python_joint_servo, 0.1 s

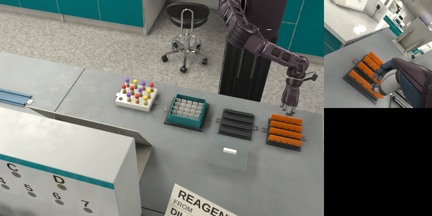R joints 98 -2 -113 91 61 -77 111, 507 110 82, 0 0 -100, 98 -18 0, 13, tips 12 27 104, 20 52 105, 5 53 105, -9 34 56, -18 33 50. Torso joints 668. Base. Camera 1581 -299 1158, -69 -8 -72, -11 99 -1
arm.servo_j([1.710, -0.032, -1.980, 1.582, 1.063, -1.339, 1.945])
arm.gripper.move(0.013)
arm.move_thumb(0.012, 0.027, 0.104)
arm.move_index(0.020, 0.052, 0.105)
arm.move_middle(0.005, 0.053, 0.105)
arm.move_ring(-0.009, 0.034, 0.056)
arm.move_little(-0.018, 0.033, 0.050)
torso.move(0.668)
base.move(0.000, 0.000, 0.000)

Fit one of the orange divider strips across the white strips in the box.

arm.servo_j([1.707, -0.033, -1.981, 1.581, 1.058, -1.337, 1.947])
arm.move_little(-0.018, 0.033, 0.049)
